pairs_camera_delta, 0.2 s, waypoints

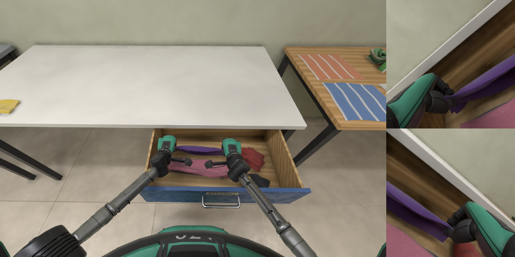R 149 101 766, 1 29 96, 5 -96 29, 0, tips 16 35 126, 21 51 126, 3 50 127, -12 47 122, -28 49 110. L -96 89 787, 2 28 96, -4 96 -28, 0, tips 15 -38 125, 22 -52 126, 1 -51 127, -12 -47 122, -28 -49 109. Base. Head 0 49. Camera 1359, 0 -61 -79

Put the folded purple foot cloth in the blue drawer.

R: position x=+0 y=+6 z=+5 rotation rx=-0.6 ry=+0.2 rz=+0.3 grip=-1 thumb thumb_x=+5 thumb_y=+43 thumb_z=-24 index index_x=-3 index_y=-25 index_z=-12 middle middle_x=+3 middle_y=-14 middle_z=-8 ring ring_x=+0 ring_y=+0 ring_z=+0 | L: position x=+0 y=+6 z=+5 rotation rx=+0.1 ry=-0.1 rz=+0.0 thumb thumb_x=+5 thumb_y=-42 thumb_z=-23 index index_x=-4 index_y=+24 index_z=-12 middle middle_x=+4 middle_y=+14 middle_z=-7 little little_x=+0 little_y=+0 little_z=+0 | base forward=+0 left=+0 turn_left=+0.0 | head pan=+0.4 tilt=-0.1
